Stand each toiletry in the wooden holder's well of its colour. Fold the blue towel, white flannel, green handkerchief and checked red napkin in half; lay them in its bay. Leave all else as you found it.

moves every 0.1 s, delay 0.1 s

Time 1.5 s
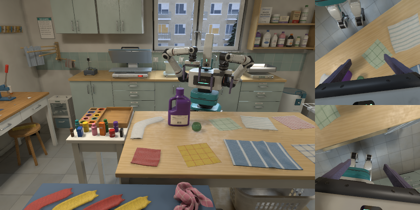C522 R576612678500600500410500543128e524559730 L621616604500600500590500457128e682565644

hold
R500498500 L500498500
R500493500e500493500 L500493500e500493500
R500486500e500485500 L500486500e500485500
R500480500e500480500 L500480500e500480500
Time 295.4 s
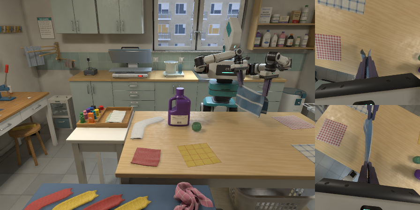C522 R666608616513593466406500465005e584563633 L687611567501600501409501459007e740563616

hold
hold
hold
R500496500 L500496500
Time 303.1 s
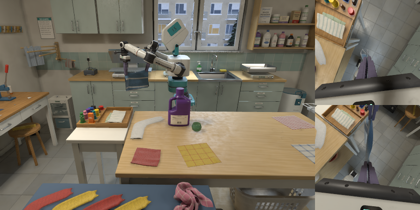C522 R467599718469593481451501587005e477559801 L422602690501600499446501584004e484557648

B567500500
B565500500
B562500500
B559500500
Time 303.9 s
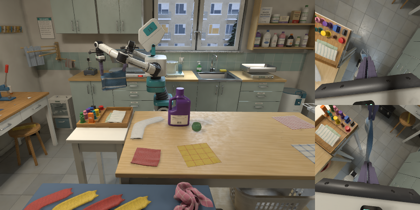C522 R413599718469593481451501587005e421559801 L368602690501600499446501584004e428557648

B540500500
B536500500
B531500500
B526500500
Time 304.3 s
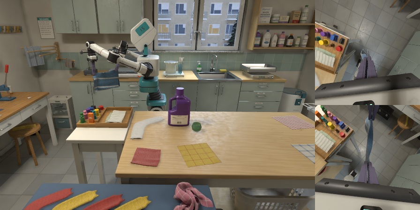C522 R395599718469593481451501587005e403559801 L350602690501600499446501584004e410557648

B521500500
B516500500
B510500500
B505500500
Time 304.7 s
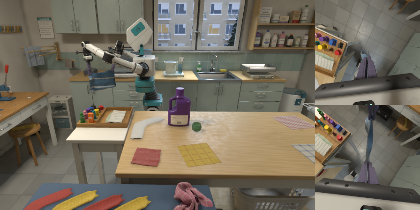C522 R387600718469593481451501587005e393559801 L342602690501600499446501584004e400557648

hold
hold
hold
hold
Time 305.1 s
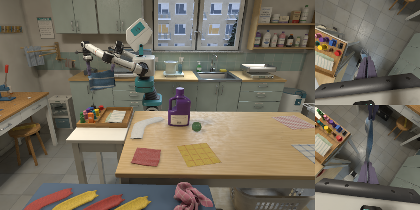C522 R386599718469593481451501587005e392559801 L341602690501600499446501584004e398557648

hold
hold
hold
hold
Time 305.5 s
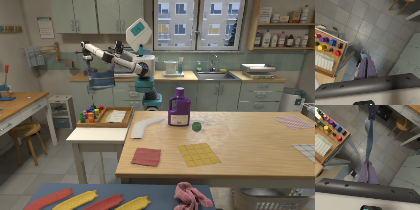C522 R386599718469593481451501587005e392559801 L341602690501600499446501584004e399557648

hold
hold
hold
hold
hold
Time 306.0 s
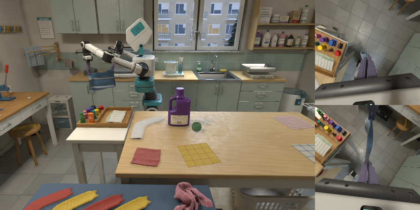C522 R386599718469593481451501587005e392559801 L341602690501600499446501584004e398557648

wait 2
B500500501
B502500507
B505500516
B508500526
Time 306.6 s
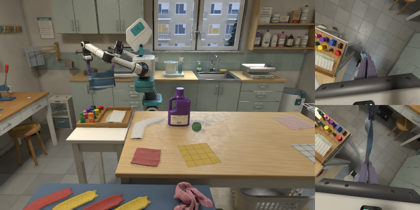C522 R386599718469593481450501587005e391559800 L342602689501600499445501583004e399557647

B511500535
R500500499 L500500499 B514501544
B517501552
L500500498 B519501559
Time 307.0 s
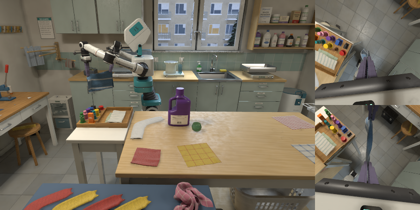C522 R384599708471593478442501581005e380559791 L343602675501600499437501577004e404557639

R500500499500499500500 B521501565
L501500499500499500500 B522501570
B523502574
B524502577
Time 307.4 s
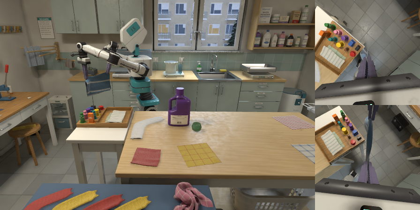C522 R382599689476593473427501568005e362559770 L349602648501600499423501563004e416557626

B525502578
B525502578
B524502577
B523502575
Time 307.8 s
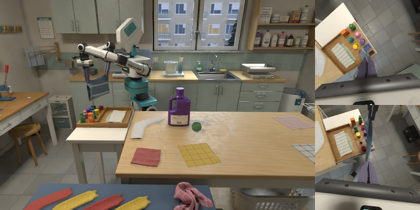C522 R385599667483593468412501548005e347559740 L363602619501600499410501543004e434557613

B522501571
B521501566
B519501560
B516501553
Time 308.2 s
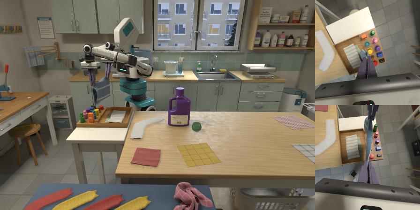C522 R393599647491593465404501528005e339559710 L382602595501600500402501522004e452557606

L500500500 B514501545
B512500536
R499500501 L499500501 B509500527
B505500517
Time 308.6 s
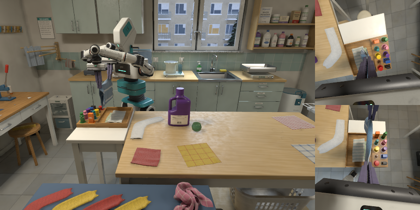C522 R401599636496593464401501513005e338559690 L396602583501600500400501507004e465557603

R500500501500500500500 L499499501 B502500508
L499499501
hold
hold
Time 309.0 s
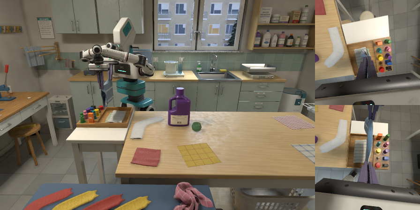C522 R402600634497593464401501510005e338559686 L400602581501600500400501504004e467557603

hold
hold
hold
hold
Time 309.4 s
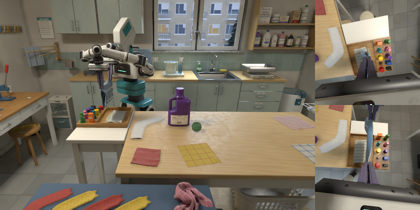C522 R402600634497593464401501510005e338559686 L400602581501600500400501504004e467557603

hold
hold
hold
hold
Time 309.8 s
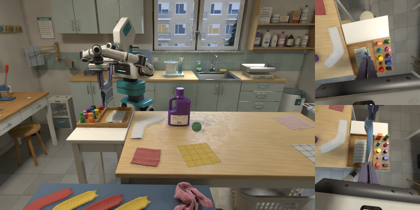C522 R402600634497593464401501510005e338559686 L400602581501600500400501504004e467557603

hold
hold
hold
hold
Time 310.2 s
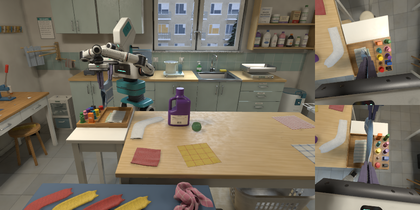C522 R402600634497593464401501510005e338559686 L400602581501600500400501504004e467557603

hold
hold
hold
hold
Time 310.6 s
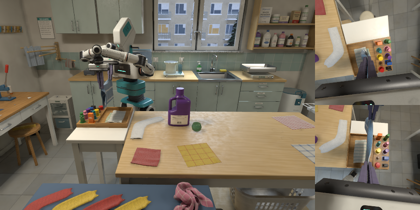C522 R402600634497593464401501510005e338559686 L400602581501600500400501504004e467557603

hold
hold
hold
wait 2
R503502499500500499500 L504502499500499499500
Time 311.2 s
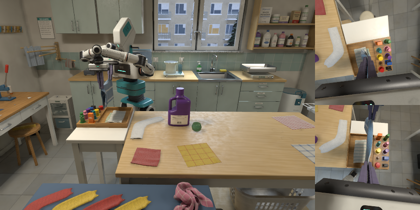C522 R402600634497593464401501510005e338559686 L400602581501600500400501504004e467557603

R507504499500500498500 L508504499500499498500e505497500
R512507498500499497500 L513507498500499497500e509495501
R516509497500498496500 L518509497500499496500e510497500
R518510497500498495500 L520510496500499495500
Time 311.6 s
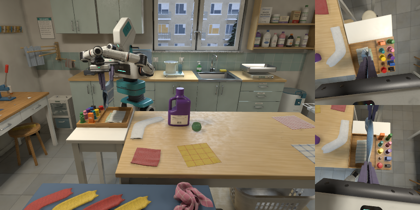C522 R406602633500593464401504510005e339560685 L404605580505600500400505503004e469556603

R518510496500499495500 L520510496500499495500
R517510496499499495500 L520510496500498495500e510499499
R517510497499499495500 L520510496500498494500e511495502
R517510498500498495500 L519510497499499495500
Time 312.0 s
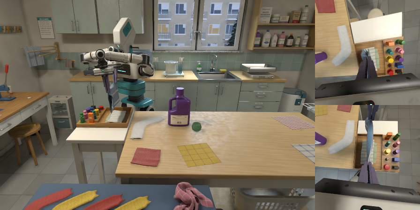C522 R414606631508593463401511508005e341564682 L413609578512599500401512501004e474556602

R517511497500498495500 L519511497499499495500
R517512497500499494500 L519512497500499494500
R517512498500500494500 L518512498500500494500e505499500
R516513498499500494500 L517512498500500494500e504495502
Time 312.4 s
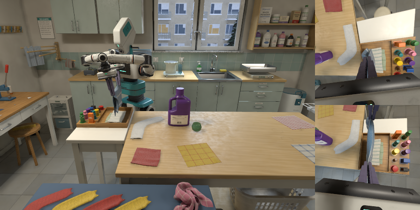C522 R422612630515592464402519507005e342568679 L421614577520598500402520500004e478556602

R516513499499500493500 L517512498500500494500e503498501
R516513498500500493500 L517513498500500493500
R516514498500500494500 L516514498500500493500
R514512499500499494500 L514512499500500494500
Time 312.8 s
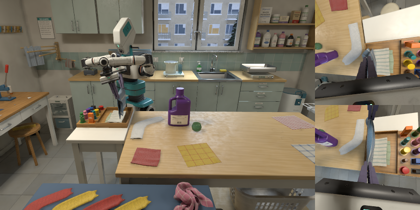C522 R429618629524590463404528507005e343573677 L429620576529596500404529500004e480556602

R511510500500500495500 L512510500500500495500
R508507499500500496500 L508507499
R506505500 L506505499500500498500
hold
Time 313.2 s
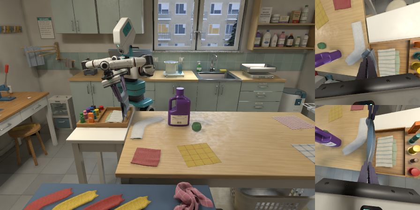C522 R433622629530588464406534507005e343578676 L433624576534594500406534500004e481557601

hold
R500500500500500499500
hold
hold
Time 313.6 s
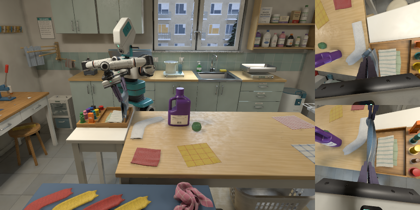C522 R434622629530588464406535507005e344579676 L434624576535594500406535500004e481558601

L500500500
hold
hold
hold
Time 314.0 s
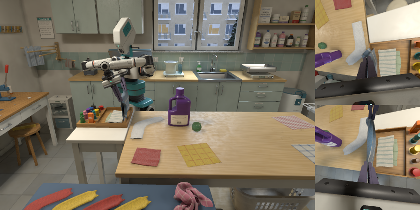C522 R434622629530588464406535507005e343579676 L434624576535594500406535500004e481558601

hold
hold
hold
hold
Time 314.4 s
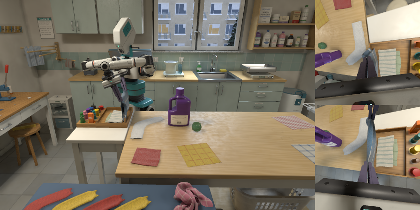C522 R434622629530588464406535507005e343579676 L434625576535594500406535500004e481558601

hold
hold
hold
hold
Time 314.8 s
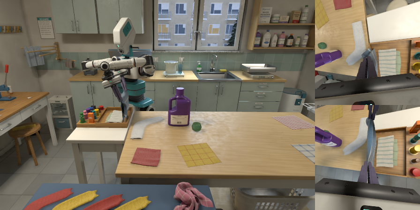C522 R434622629530588464406535507005e343579676 L434625576535594500406535500004e481558601

R500501500 L500501500
R500504500 L500504500
R501508500 L500508500
R501511500500501499500 L499511500500501499500
